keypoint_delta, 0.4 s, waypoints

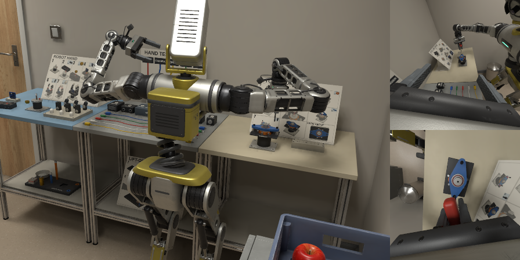R 389 515 1689, 0 100 0, -9 0 100, 17. L -187 299 1843, 95 28 -16, -27 43 -86, 110. Base. Camera 704, 1 35 94, 100 -3 0

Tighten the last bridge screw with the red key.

R513508495511500522491500478 L500500500
